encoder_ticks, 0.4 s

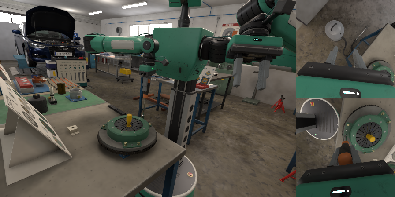R joints 85 16 -88 122 -94 93 -2, 382 22 247, 0 0 -100, 95 31 0, 29. L joints 65 81 -45 126 71 -97 -116, 502 456 384, 43 21 -88, 42 -91 0, 45. Torso joints 731. Base. Camera 948 489 445, -74 -59 -33, -64 76 9
3016,2230,1047,3437,977,3108,2022,29,2785,2972,1531,3481,2861,949,726,45,731,0,0,2048

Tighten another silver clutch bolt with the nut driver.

3033,2231,1030,3437,990,3094,1474,0,2785,2972,1530,3481,2860,950,726,45,732,0,0,2048
